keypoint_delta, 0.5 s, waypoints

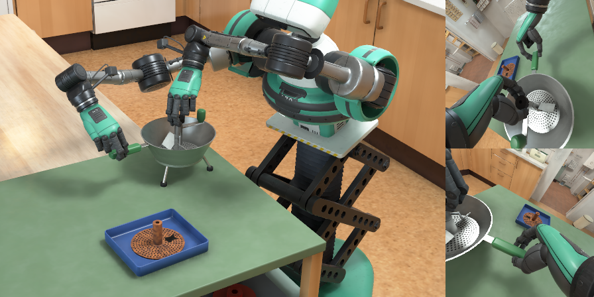R -243 917 1676, 22 96 16, 59 0 -80, 19, tips 15 28 124, 24 62 126, 6 62 125, -10 43 56, -22 42 51. L -91 872 1790, 1 100 0, 35 0 94, 26, tips 15 -26 125, 24 -68 126, 6 -67 126, -10 -40 66, -21 -39 59. Base. Camera 1034, 1 47 88, 100 -3 0

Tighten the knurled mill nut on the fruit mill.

R500500500509499488492499512t502520494i498488496m500492496r500499500l500500500 L501502498512499468488500537t500485496i498508498m500508498r500500495l501499495 B500500500
